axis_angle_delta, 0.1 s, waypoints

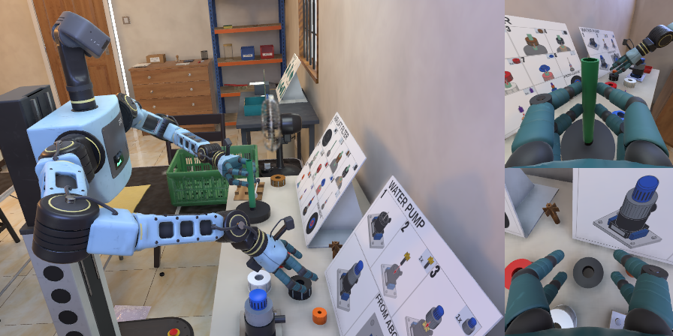R 570 -336 864, 68 16 -72, 22 -98 0, 67, tips 19 -42 131, 19 42 131, -19 42 131, -19 -42 131. L 483 46 937, 57 -81 -10, -82 -58 1, 13, tips 18 15 130, 19 -14 130, -19 -15 130, -19 15 131. Base. Camera 450 -1060 1451, 4 91 -40, 100 -7 -7

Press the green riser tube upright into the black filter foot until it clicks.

right position: 0.0 0.0 0.0; rotation: -0.23 0.93 0.28 0.5; gripper: 6.7; thumb: 0.0 0.0 0.0; index: 0.0 0.0 0.0; middle: 0.0 0.0 0.0; ring: 0.0 0.0 0.0
left position: 0.0 -0.1 -0.9; rotation: -0.71 -0.70 -0.07 0.3; gripper: 0.0; thumb: 0.1 -2.2 -1.0; index: 0.1 3.7 -2.6; middle: 0.1 3.8 -2.7; ring: 0.1 -3.6 -2.3
base: 0.0 0.1 0.0
